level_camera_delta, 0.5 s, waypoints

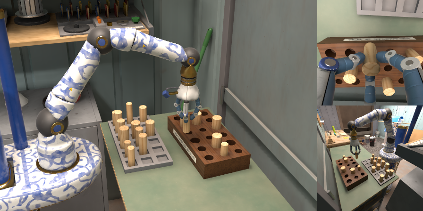R 107 801 1386, -2 100 -1, 20 1 98, 22, tips 0 -18 146, 17 10 146, -17 10 146. Base. Camera 989, 0 48 88, 100 0 0

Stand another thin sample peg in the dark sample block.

R596526533500497498485t500511496i487492494m514491493 B500500500
